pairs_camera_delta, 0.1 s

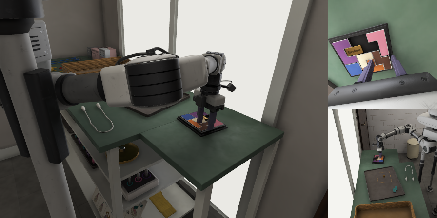R 151 52 768, -4 90 43, 51 39 -77, 49. Base. Camera 403, 3 -90 -43

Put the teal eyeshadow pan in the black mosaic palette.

position x=-6 y=-24 z=-6 rotation rx=-0.1 ry=-0.4 rz=-0.4 | base forward=+0 left=+0 turn_left=+0.0
